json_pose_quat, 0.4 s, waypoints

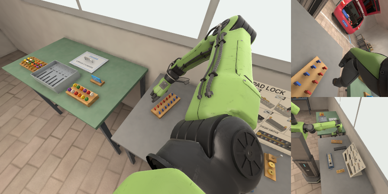R 377 -429 111, 31 6 -95, -7 100 4, 28, tips 15 17 124, 15 76 125, 6 43 74, -10 40 66. Base. Head -46 52. Camera 106 -55 701, 43 -45 -78, -72 -70 0
{"arm": {"position": [0.377, -0.429, 0.111], "rotation": [0.159, -0.030, 0.987, 0.027], "gripper": 0.028, "thumb": [0.015, 0.017, 0.124], "index": [0.015, 0.076, 0.125], "middle": [0.006, 0.043, 0.074], "ring": [-0.010, 0.040, 0.066]}, "base": [0.000, 0.000, 0.000], "head": [-0.799, 0.900]}

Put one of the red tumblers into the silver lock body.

{"arm": {"position": [0.374, -0.427, 0.112], "rotation": [0.153, -0.023, 0.987, 0.028], "gripper": 0.019, "thumb": [0.015, 0.025, 0.124], "index": [0.015, 0.068, 0.125], "middle": [0.006, 0.044, 0.073]}, "base": [0.001, 0.000, 0.000]}
